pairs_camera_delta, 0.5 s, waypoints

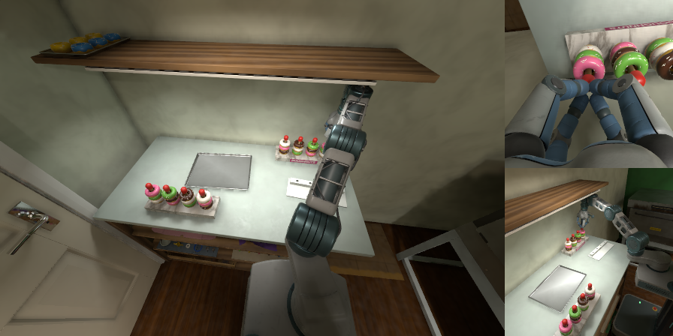R 406 -160 861, 6 52 85, -53 -71 47, 8, tips 0 -12 158, 14 0 158, 0 15 157, -14 0 158. Base. Camera 707, 0 -66 -75

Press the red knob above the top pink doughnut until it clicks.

position x=+0 y=+17 z=+18 rotation rx=+0.0 ry=+0.1 rz=+0.0 grip=-8 thumb thumb_x=+0 thumb_y=+8 thumb_z=-2 index index_x=-11 index_y=+0 index_z=-2 middle middle_x=+0 middle_y=-9 middle_z=-2 ring ring_x=+8 ring_y=+0 ring_z=-2 | base forward=+0 left=+0 turn_left=+0.0
